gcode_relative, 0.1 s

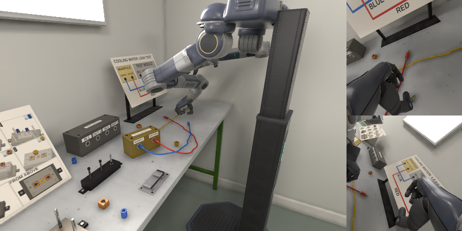R 473 -223 1093, 41 28 -87, 40 80 45, 16, tips 17 25 107, 17 69 108, 6 44 74, -10 40 66, -22 39 60. L 370 -57 903, -4 -19 -98, -91 -40 12, 16, tips 17 -26 107, 17 -69 108, 6 -44 74, -10 -40 66, -21 -39 60. Base. Camera -225 868 1324, 55 -75 -36, -81 -59 0

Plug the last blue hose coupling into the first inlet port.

T1 G91 G1 X0.0 Y0.0 Z0.0 A0.0 B0.0 C0.0 S15.6
T2 G91 G1 X-9.2 Y4.4 Z-4.3 A1.5 B-0.9 C3.4 S16.3
